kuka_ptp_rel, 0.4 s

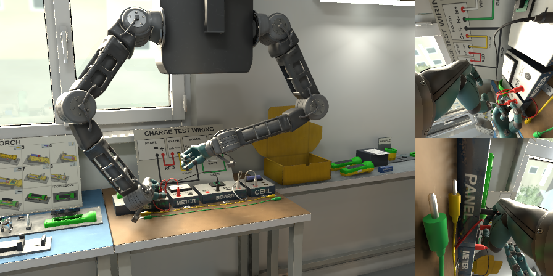R joints 24 43 -115 81 -51 64 -33, -60 -159 56, -41 83 -38, -91 -32 28, 0, tips 13 36 105, 19 56 108, 7 45 63, -10 44 56. L joints 7 34 -96 110 -108 39 28, -66 -83 148, -4 -85 -52, 100 -4 -1, 13, tips 17 -27 107, 17 -67 108, 7 -43 74, -10 -40 66. Torso joints 531. Base. Camera 1320 -423 543, -93 30 -19, 31 95 -2

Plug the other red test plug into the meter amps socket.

R: PTP_REL {A1 -0.57, A2 1.44, A3 0.40, A4 1.58, A5 -1.63, A6 -2.63, A7 -3.06}
L: PTP_REL {A1 -0.02, A2 0.03, A3 -0.01, A4 0.06, A5 -0.06, A6 0.00, A7 0.06}
L: GRIP(12.8)
